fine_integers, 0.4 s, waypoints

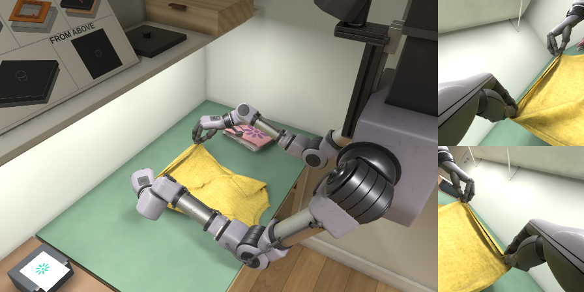R 682 -152 87, 44 34 -83, 66 50 56, 0, tips 14 40 125, 21 50 125, 5 50 127, -11 47 121, -28 49 109. L 684 150 87, 43 -35 -83, -65 52 -56, 0, tips 13 -45 124, 21 -50 125, 5 -53 127, -11 -47 122, -28 -48 110. Base. Camera 26 778 938, 40 -68 -61, -86 -52 1
68158,-15154,8716,12330,24924,7622,0,1403,3970,12500,2062,4979,12543,500,5050,12717,-1073,4679,12127,-2840,4869,10949,68412,15010,8652,-12072,25115,-7607,0,1305,-4466,12444,2061,-4960,12535,500,-5272,12721,-1077,-4721,12158,-2835,-4846,10967,0,0,0

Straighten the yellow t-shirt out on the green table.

68532,-15291,7311,12753,25317,6641,0,1871,7215,10947,1874,3217,11787,500,3843,11993,-1025,4668,12118,-2844,4864,10949,68693,15194,7232,-12500,25518,-6624,0,1949,-7599,10879,1960,-3252,11730,500,-3963,12019,-1126,-4766,12153,-2859,-4837,10967,18,0,0
